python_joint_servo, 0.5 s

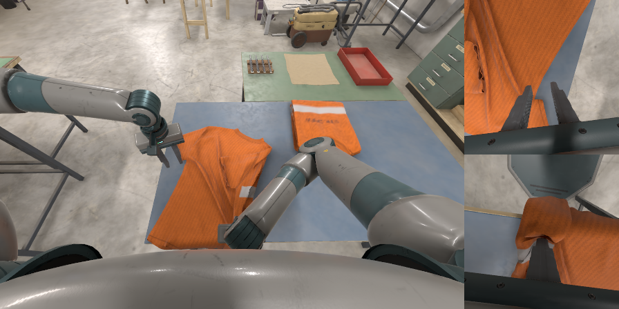R joints 54 8 -117 141 35 -109 135, 237 -24 824, 22 0 -97, -1 100 0, 0. L joints 92 47 -112 130 77 -73 105, 451 217 940, 0 0 -100, -35 94 0, 37. Torso joints 790. Base. Head 0 57. Camera 125 2 1501, 54 0 -84, 0 -100 0
right.servo_j([0.949, 0.135, -2.045, 2.456, 0.605, -1.903, 2.353])
right.gripper.move(0.000)
left.servo_j([1.605, 0.819, -1.956, 2.267, 1.347, -1.282, 1.836])
left.gripper.move(0.037)
torso.move(0.790)
base.move(0.000, 0.000, 0.000)
head.move(0.000, 0.999)

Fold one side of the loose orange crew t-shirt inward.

right.servo_j([0.943, 0.133, -2.042, 2.461, 0.615, -1.904, 2.358])
